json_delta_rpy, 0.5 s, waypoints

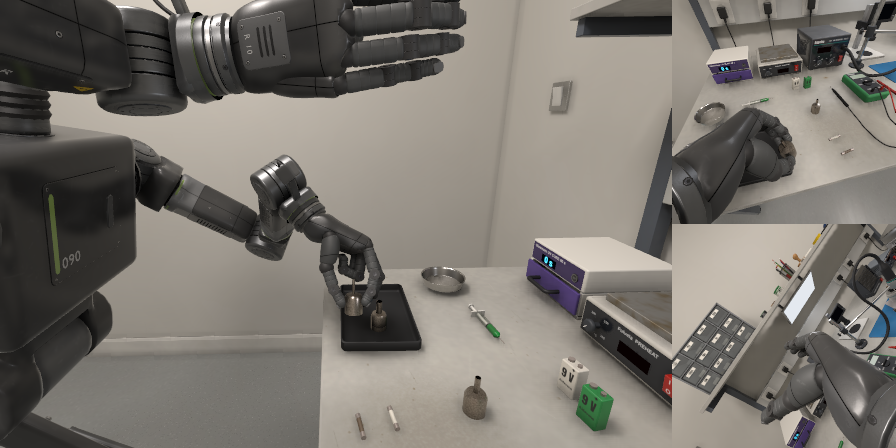R 527 -152 427, 82 56 9, 56 -83 3, 96, tips 15 -12 123, 21 106 124, 4 106 125, -13 107 122, -28 104 102. L 498 -37 89, 5 -53 -85, -100 -9 0, 20, tips 15 -31 124, 24 -65 125, 6 -65 125, -10 -42 56, -22 -42 51. Camera 470 -493 351, 1 95 -30, 100 -2 -1

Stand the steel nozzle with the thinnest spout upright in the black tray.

{"right": {"position": {"x": 0.0, "y": 1.1, "z": 0.2}, "rotation": {"roll": -0.1, "pitch": -0.1, "yaw": 0.0}}, "left": {"position": {"x": 42.3, "y": 102.9, "z": -14.1}, "rotation": {"roll": 5.5, "pitch": 0.5, "yaw": 2.9}, "grip": 0.05, "thumb": {"thumb_x": 1.7, "thumb_y": -13.6, "thumb_z": -4.0}, "index": {"index_x": -1.2, "index_y": 6.7, "index_z": -1.8}, "middle": {"middle_x": -0.1, "middle_y": 7.0, "middle_z": -2.4}, "ring": {"ring_x": -0.5, "ring_y": 0.5, "ring_z": 0.6}, "little": {"little_x": 0.7, "little_y": 0.8, "little_z": 0.6}}}
